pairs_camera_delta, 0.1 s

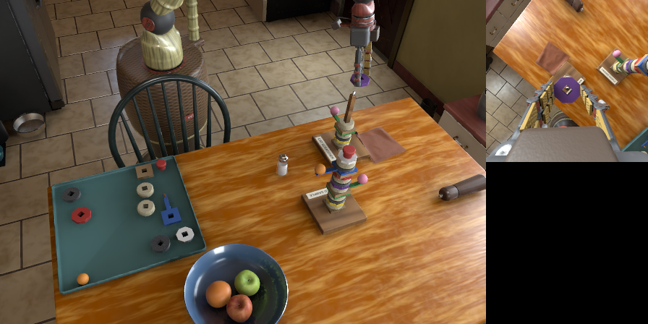R 376 -278 1349, 15 73 67, -42 66 -62, 57. Base. Camera 1130, 1 -68 -73

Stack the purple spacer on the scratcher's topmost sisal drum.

position x=-2 y=+4 z=+5 grip=-9
